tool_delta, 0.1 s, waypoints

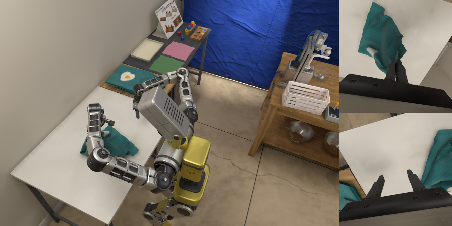R -146 1244 1159, 0 100 0, -41 0 -91, 62. L -354 1125 878, -8 100 4, -42 0 -91, 5. Base. Camera 1385, 3 73 68, 100 -4 0

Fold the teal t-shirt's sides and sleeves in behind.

R500500500 L455511475500501500495 B500500499
